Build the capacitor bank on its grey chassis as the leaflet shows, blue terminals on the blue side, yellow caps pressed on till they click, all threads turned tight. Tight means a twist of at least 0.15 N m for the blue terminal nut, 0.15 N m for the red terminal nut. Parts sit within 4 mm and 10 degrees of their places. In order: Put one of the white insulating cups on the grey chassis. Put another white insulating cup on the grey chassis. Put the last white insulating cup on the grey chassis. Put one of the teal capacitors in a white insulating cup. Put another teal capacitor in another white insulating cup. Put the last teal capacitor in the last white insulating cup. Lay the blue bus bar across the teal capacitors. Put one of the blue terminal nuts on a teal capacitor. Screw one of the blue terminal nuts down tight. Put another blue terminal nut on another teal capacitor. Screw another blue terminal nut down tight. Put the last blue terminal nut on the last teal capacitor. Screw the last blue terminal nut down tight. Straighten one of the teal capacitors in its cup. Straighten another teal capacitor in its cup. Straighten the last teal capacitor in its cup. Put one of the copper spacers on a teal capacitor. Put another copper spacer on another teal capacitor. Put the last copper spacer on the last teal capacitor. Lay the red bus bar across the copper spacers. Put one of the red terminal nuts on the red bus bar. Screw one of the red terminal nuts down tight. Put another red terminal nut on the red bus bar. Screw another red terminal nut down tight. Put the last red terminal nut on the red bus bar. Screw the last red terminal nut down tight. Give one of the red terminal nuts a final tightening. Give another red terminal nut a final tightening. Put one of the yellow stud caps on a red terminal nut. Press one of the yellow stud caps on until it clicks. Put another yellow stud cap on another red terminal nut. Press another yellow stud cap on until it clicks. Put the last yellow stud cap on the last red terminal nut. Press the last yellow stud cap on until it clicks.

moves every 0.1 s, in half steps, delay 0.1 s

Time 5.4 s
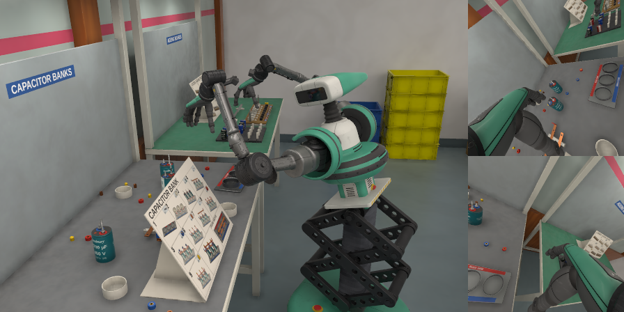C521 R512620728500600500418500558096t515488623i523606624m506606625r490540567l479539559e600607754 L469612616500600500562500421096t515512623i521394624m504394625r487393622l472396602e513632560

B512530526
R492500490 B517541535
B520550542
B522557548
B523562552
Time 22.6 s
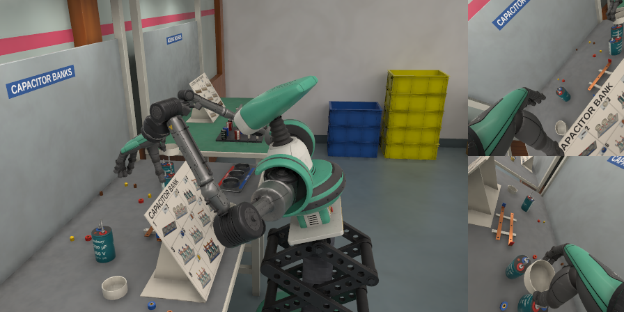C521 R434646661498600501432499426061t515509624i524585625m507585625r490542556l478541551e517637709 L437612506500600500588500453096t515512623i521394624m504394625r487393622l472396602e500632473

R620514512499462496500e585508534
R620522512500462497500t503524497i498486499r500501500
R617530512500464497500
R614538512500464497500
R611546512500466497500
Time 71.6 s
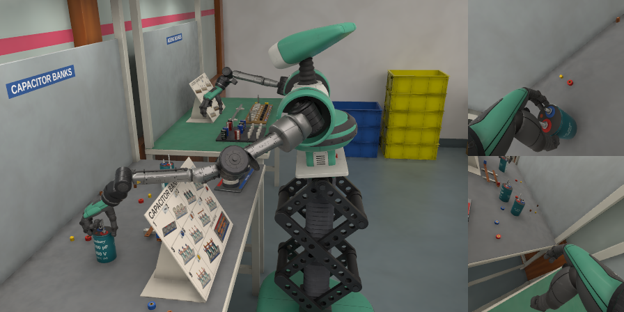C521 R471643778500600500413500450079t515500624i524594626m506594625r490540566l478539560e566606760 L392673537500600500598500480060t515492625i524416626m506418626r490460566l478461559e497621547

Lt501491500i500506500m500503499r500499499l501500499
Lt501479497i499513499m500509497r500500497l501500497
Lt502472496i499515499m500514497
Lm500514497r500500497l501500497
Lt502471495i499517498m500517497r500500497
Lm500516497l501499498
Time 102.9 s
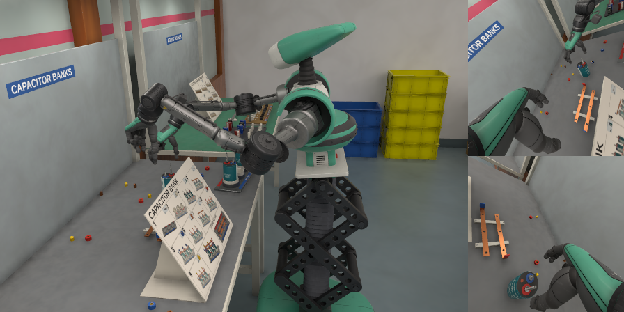C521 R427654646500600500414500448080t515499624i524595626m506594626r490540566l479540559e511616714 L431612551500600500564500423073t515497625i524409626m506409626r490460566l479461559e516602519

R501500502500500500500
hold
R501502502500502500500
R507514502500506500500
R511526504500512500500
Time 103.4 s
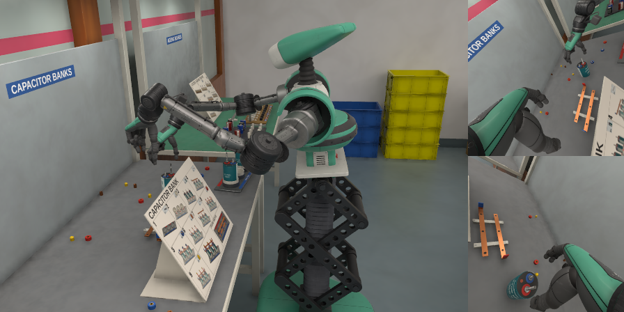C521 R427655646500600500414500449080t515499624i524595626m506594626r490540566l479540559e511616714 L431612551500600500564500423073t515497625i524409626m506409626r490460566l479461559e517602519

R512534505500514500500
R510536505500516500500e507510508
R507540502500516500500
R503540500500516500500
R503542500500510500500
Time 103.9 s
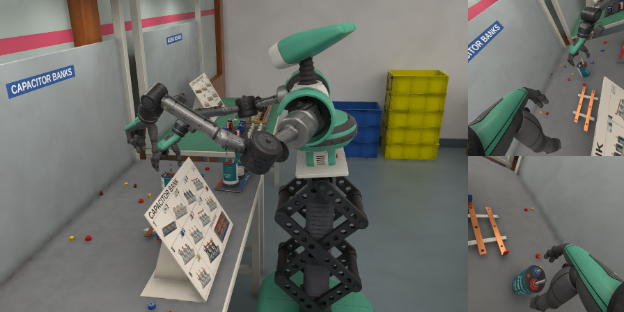C521 R430665647500600500407500462080t515499624i524595626m506594626r490540566l479540559e513621716 L431612551500600500564500423073t515497625i524409626m506409626r490460566l479461559e517602519

R501542502500506500500
R501540502
R500532500
R500520500
R500506500
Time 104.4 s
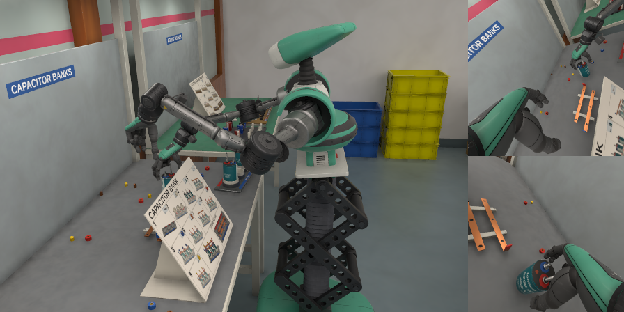C521 R430674647500600500406500465080t515499624i524595626m506594626r490540566l479540559e514625715 L431612551500600500564500423073t515497625i524409626m506409626r490460566l479461559e517602519

hold
Rt500503500i500498500m500497500
Rt500509500i500492500m500492500
Rt500512500i500489500m500488500
Rt500511500i500489500m500488500
Rt500511500i500499500m500500499
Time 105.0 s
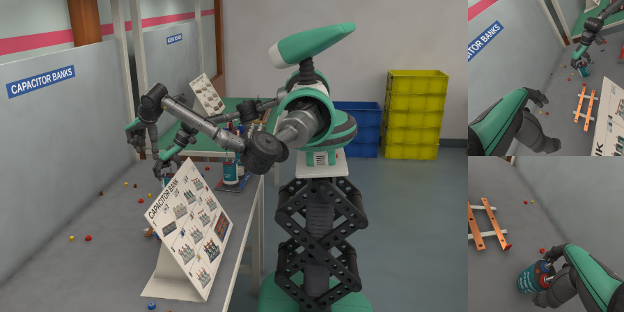C521 R430674647500600500406500465060t515509625i524584626m506584626r490540566l479540559e514625715 L431612551500600500564500423073t515497625i524409626m506409625r490460566l479461559e517602519

Rt500501500i499501500m500500499
Rt500511499i499495499m500494498r500500499l500500499
Rt501521497i499487499m500486498r500500497l500500497
Rt502527495i499484498m500484497
Ri499485499r500500497l501500497
Rt502529494i499484498m500483497r500500497
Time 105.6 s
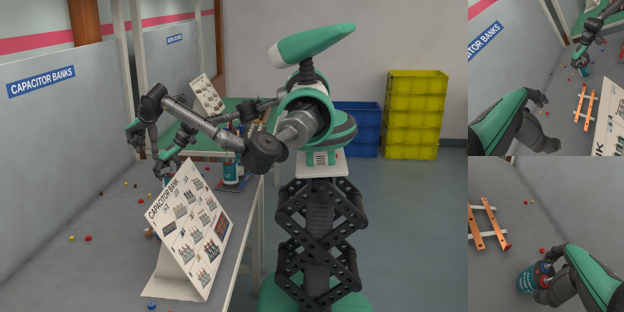C521 R430674647500600500406500465057t515512624i524584625m506584625r490540563l479540556e514625715 L431612551500600500564500423073t515497625i524409626m506409626r490460566l479461559e517602519

Rl501501498
Rr500500497l500500498
hold
Ri498484499r500501497l500500498
R500494500
R501472502
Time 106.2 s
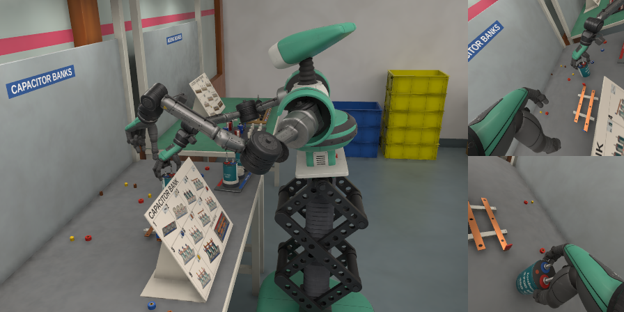C521 R430674647500600500406500465057t515512624i524584625m507583625r490541558l479540553e514625715 L431612551500600500564500423073t515497625i524409626m506409626r490460566l479461559e517602519

R501450504500498500500r499501499l500501499
R503438521498488501500
R506444540500476500500
R510456563500468500500r500501499l500501499
R513466573500462500500e526484554
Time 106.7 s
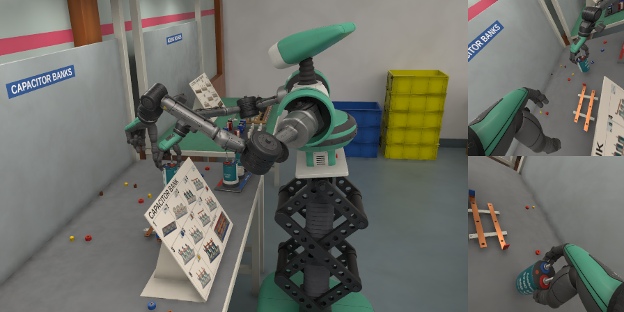C521 R431662654500600500412500452057t515511624i524583626m506583625r490542557l478541551e516620722 L431612551500600501564500423073t515497625i524409626m506409626r490460566l479461559e517602519

R520478578500460500500e530486556
R522480574500460500500e529488549
R526486570500460500500e528494542
R529486564500460500500
R534488561500460500500
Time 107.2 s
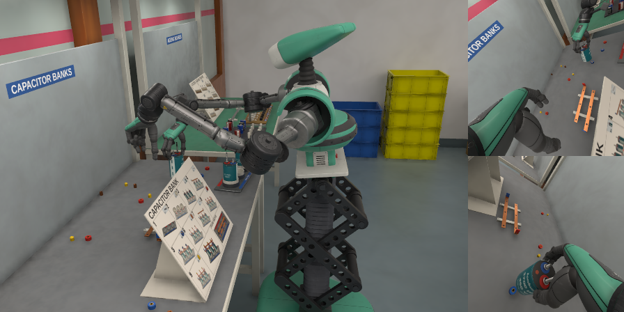C521 R436658673500600500434500424057t515511624i524583626m506583625r490542556l478542551e523618734 L431612551500600500564500423073t515497625i524409626m506409626r490460566l479461559e517602519

R537488558500460500500
R540492555502460499500
R543492550502460499500
R546492544502460499500
R549492542502460499500
